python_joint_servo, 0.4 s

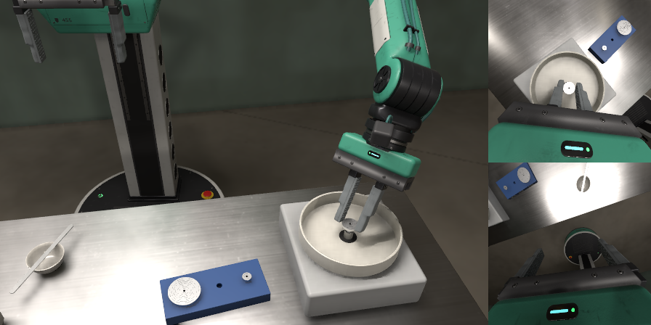R joints 114 2 -98 77 -65 89 -107, 569 106 314, 0 0 -100, 0 -100 0, 110. L joints 95 64 -110 72 117 -52 139, 710 510 105, 38 -32 -86, -64 -77 1, 24. Torso joints 652. Camera 1177 342 589, -78 1 -62, 1 100 0
right.servo_j([1.998, 0.037, -1.719, 1.342, -1.128, 1.547, -1.873])
right.gripper.move(0.110)
left.servo_j([1.665, 1.109, -1.917, 1.255, 2.045, -0.910, 2.419])
left.gripper.move(0.024)
torso.move(0.652)

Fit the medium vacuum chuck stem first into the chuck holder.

right.servo_j([1.996, 0.037, -1.721, 1.344, -1.130, 1.544, -1.871])
left.servo_j([1.678, 1.114, -1.929, 1.270, 2.026, -0.895, 2.473])
left.gripper.move(0.000)
torso.move(0.653)
